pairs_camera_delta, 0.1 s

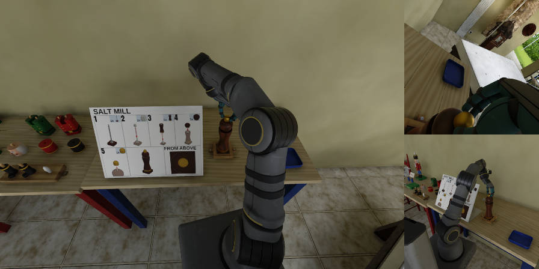R 98 -70 639, 0 67 74, 93 28 -25, 22, tips 13 22 105, 20 56 106, 6 57 106. Base. Camera 1446, 0 -67 -74

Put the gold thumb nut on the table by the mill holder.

position x=+0 y=+0 z=+0 rotation rx=+0.0 ry=+0.5 rz=+0.3 grip=-17 thumb thumb_x=+0 thumb_y=+4 thumb_z=-1 index index_x=+0 index_y=-4 index_z=-1 middle middle_x=+0 middle_y=-4 middle_z=-1 | base forward=+0 left=+0 turn_left=+0.0
